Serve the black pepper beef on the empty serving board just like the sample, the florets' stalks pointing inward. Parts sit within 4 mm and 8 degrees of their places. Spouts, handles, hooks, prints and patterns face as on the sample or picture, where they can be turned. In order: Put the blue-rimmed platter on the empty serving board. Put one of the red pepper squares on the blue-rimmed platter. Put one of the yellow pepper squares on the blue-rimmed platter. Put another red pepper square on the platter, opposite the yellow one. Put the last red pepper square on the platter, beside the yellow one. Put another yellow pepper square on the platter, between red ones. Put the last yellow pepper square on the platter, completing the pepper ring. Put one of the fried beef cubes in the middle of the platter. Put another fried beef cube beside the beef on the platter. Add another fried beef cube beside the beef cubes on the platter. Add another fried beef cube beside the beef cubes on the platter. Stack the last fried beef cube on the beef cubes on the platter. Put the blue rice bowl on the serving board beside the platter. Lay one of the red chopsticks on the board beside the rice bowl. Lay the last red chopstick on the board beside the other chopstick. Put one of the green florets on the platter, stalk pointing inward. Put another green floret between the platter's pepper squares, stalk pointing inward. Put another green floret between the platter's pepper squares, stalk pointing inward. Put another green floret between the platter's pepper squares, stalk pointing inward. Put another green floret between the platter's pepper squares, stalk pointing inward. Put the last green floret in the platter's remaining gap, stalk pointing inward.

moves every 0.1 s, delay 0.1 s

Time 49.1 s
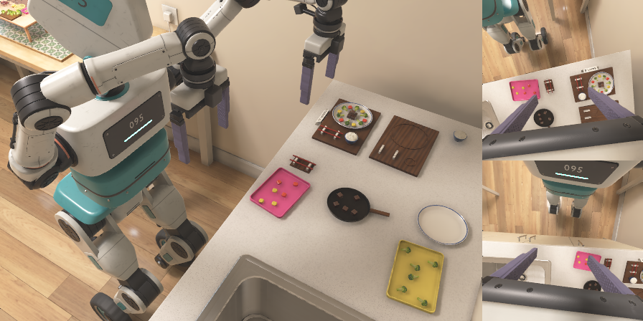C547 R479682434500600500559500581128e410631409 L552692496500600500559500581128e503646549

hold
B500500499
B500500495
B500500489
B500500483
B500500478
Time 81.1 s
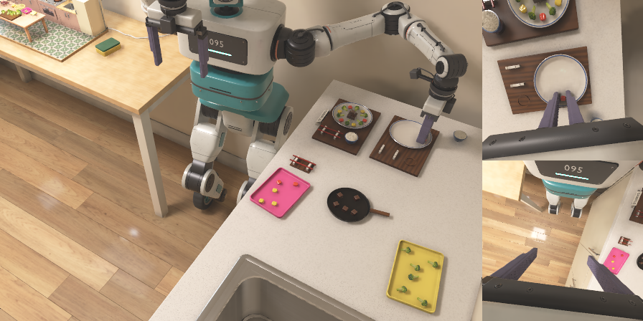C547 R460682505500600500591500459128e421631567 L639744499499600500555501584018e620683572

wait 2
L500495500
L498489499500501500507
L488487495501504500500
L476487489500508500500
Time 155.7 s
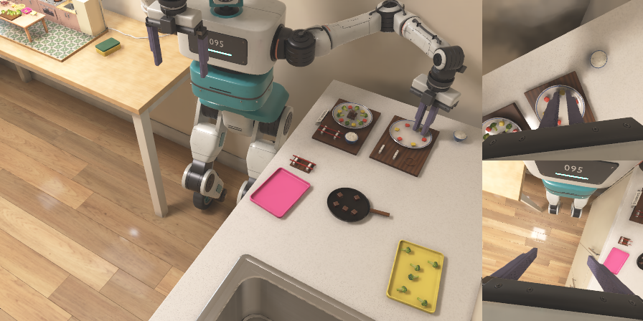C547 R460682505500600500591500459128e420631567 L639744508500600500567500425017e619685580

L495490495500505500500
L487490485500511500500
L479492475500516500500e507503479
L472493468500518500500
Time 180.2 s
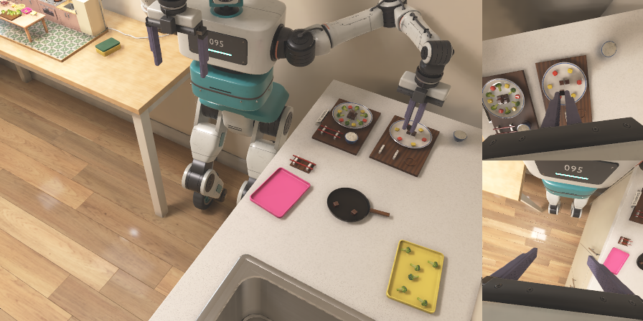C547 R460682505500600500591500459128e421631567 L627736502499600500583500445012e619679576

L500506500500499499500
hold
L500500500500500500500
hold
L500501500
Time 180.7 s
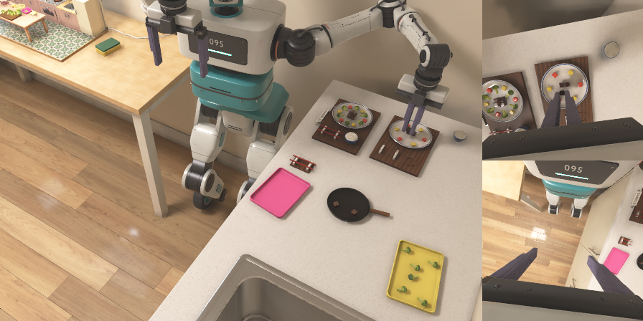C547 R460682505500600500591500459128e421631567 L627738502500600500584500445012e618679577

L500504500
L501508500
L501509500
L500508500
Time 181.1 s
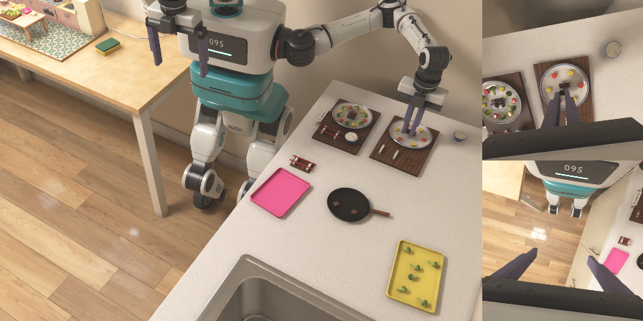C547 R460682505500600500591500459128e421631567 L628741502500600500584500445012e619680577

L500506500
L500504500500500500504
L500502500
hold
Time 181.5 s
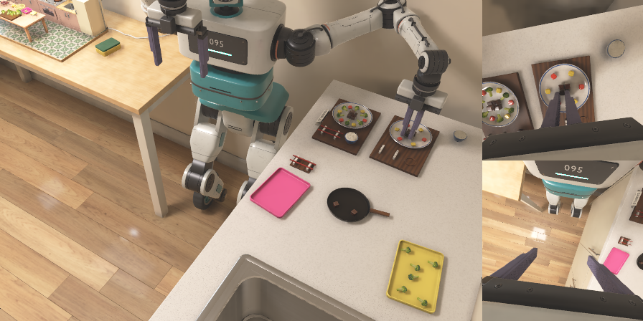C547 R460682505500600500591500459128e421631567 L628743502500600500584500445016e619680577

hold
L500499500500500500507
L499495499
L497491497
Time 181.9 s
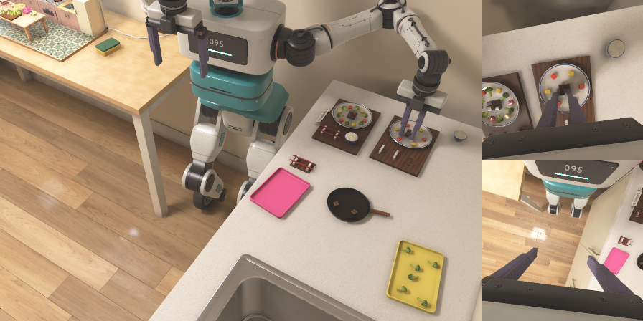C547 R460682505500600500591500459128e421631567 L627742502500600500584500445023e619680577

L491490488500501500500
L484491477500502500500
L478492467501503500500
L474494462500504500500
